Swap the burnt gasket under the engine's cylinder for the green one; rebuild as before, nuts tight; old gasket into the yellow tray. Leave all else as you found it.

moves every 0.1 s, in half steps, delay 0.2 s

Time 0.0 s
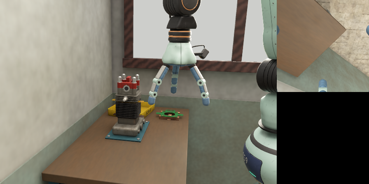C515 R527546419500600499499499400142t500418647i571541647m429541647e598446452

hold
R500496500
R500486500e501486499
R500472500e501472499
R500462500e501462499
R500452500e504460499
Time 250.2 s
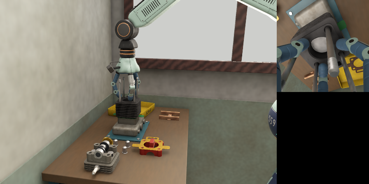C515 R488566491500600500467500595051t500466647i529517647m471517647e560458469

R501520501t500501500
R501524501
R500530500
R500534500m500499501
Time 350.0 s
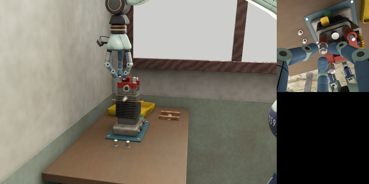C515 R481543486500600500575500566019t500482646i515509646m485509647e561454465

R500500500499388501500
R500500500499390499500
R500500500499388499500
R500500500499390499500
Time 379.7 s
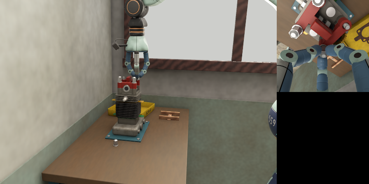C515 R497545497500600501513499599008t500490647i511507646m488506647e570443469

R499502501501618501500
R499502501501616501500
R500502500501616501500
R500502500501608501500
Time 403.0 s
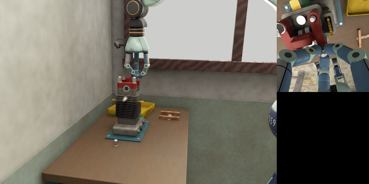C515 R497545497500600500590500544007t500489646i511504646m492508646e570444469

R497500500501582501500
R499500499500550500500t501520488i469496480m518472479
Rt501520488i470498481m517470479
hold
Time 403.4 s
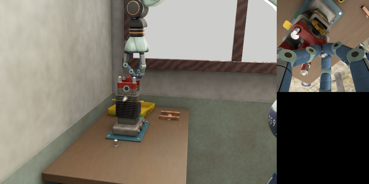C515 R497545497500600500600500493007t500489646i511501645m494511646e570444469

Rt501520489i470501483m516468479
Rt501515492i476498487m515475484
Rt500505498i492499497m506493497
Rt500499500i501500500m499500500
Rt500497500i502502500m497501500
Rt500495499i503503499m495501499
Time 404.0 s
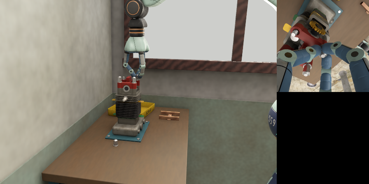C515 R497545497500600500600500491009t500488646i512500646m494512646e570444469

Rt500492500i504507500m490501500
Rt500494500i504508500m488498500
Ri504508501m492497501
Ri501505501m497497501
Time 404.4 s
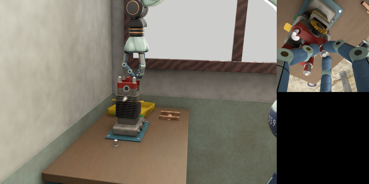C515 R497545497500600500600500491020t500482646i517504646m488514646e570444469

R500494500i499502500m500498500
R500488500i498500500
R500480500
R500474500500498500500
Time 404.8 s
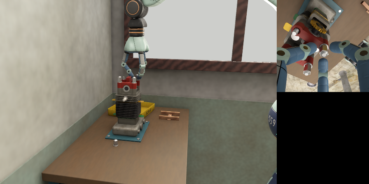C515 R497545497500600500600500492025t500480646i518511646m482510647e570443469

R497464494500488500500
R492456485500470500500
R481468461500438500500
R471488437499410499500
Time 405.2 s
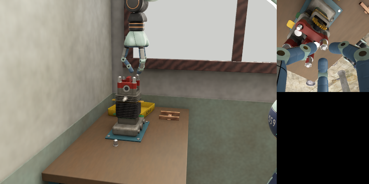C515 R497538496500600500600500499024t500480646i517510646m483510646e572440467

R465500424499396499500
R463502423499392499500
R466504426499392499500
R466510426497392500500
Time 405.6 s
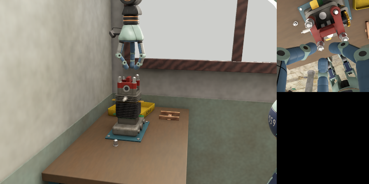C515 R490535482500600501578499562024t500480646i517510646m483510646e569442461

R466522429497392500500
R468538434499392501500
R476556446500392500500
R482568459499392499500
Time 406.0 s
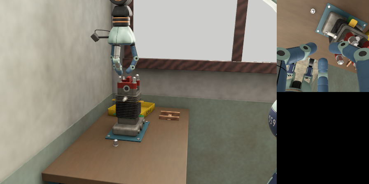C515 R483538466500600500508500600024t500480646i517510646m483510646e563448454

R489574475497394500500
R492578485497394500500
R496582493499394499500
R499584499500392500500
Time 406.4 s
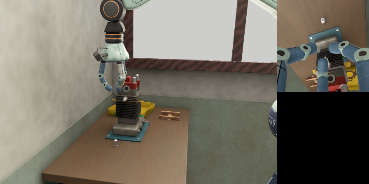C515 R479554458500600500433500574024t500480646i517510646m483510646e558456452

R500582500499394501500
R501582501499396499500
R501578501500420500500
R500574500499446501500
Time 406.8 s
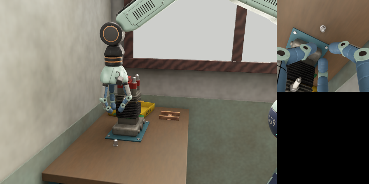C515 R479572457500600500400500502024t500480646i517510646m483510646e553466452

R500562500500472500500
R500546500500492500500
R500526500
hold
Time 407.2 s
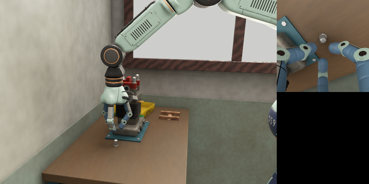C515 R479587458500600500406500467024t500480646i517510646m483510646e550475452

hold
R500518500
R500536500
R500540500500498500500
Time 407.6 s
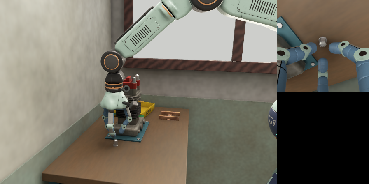C515 R479590458500600500405500467024t500480646i517510646m483510646e549477452

R500532500
R500518500
hold
hold
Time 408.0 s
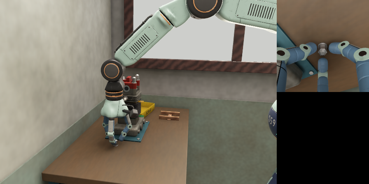C515 R479598458500600500406500466024t500480646i517510646m483510646e548482453

Rt500504500i497498500m504498500
hold
Ri496498500m504498500
Rt500504500i496498500m504498500
Ri496498500m504498500
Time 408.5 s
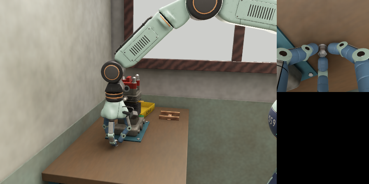C515 R479598458500600500406500467017t500484646i514508646m486508646e548482453

Rt500504500i496498500m504498500
Rt500504500i496498500m504497500
Rt500501500i498499499m503498499
Rt500505497i493496495m508495495
Rt500509495i488493492m513493492
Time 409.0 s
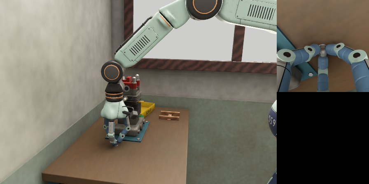C515 R479598458500600500406500467011t500486647i511507647m489507648e548482453

R500500500t500510494i487492492m513492491
R500496500i488493493
R500490500
R500482500m512493493
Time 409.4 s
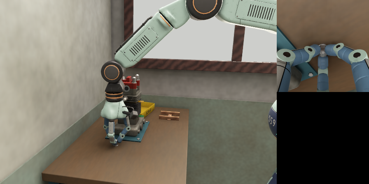C515 R479597458500600500406500467009t500487646i511506646m490506646e548482453

R500476500
R500468500
R500466500
R500476500
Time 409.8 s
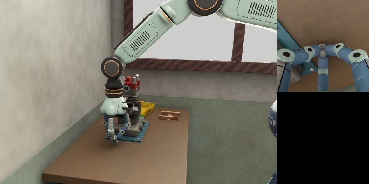C515 R479592458500600500406500467009t500487646i511506646m490506646e549478452

R500492500
hold
hold
R500470500
R500438500
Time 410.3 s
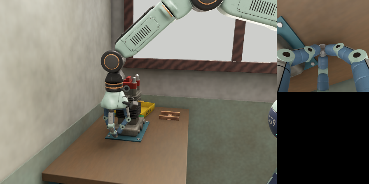C515 R479589458500600500406500466009t500487646i511506646m490506646e550476452

R500416500
R500410500
R500400500500494500500
R500398500500482500500
